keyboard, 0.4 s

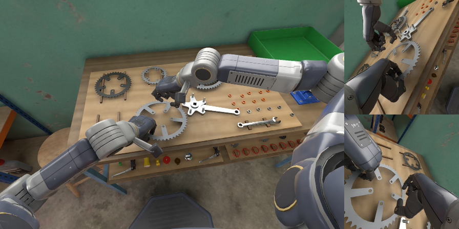R -19 478 372, 0 100 -1, -90 0 43, 17, tips 17 25 106, 17 69 107, 6 44 75, -10 40 66, -22 39 59. L -84 520 246, 0 100 0, -37 0 -93, 0, tips 17 -40 106, 20 -51 107, 7 -44 65, -10 -42 58, -21 -41 52. Base. Camera 541, 0 83 56, 100 0 0

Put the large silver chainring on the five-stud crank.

R> a5 f3 s2 q2 L> a2 f4 s1 q1 thumb 0 -2 1 index -1 1 0 middle 0 0 -2 ring 0 -1 0 little 0 -1 -1
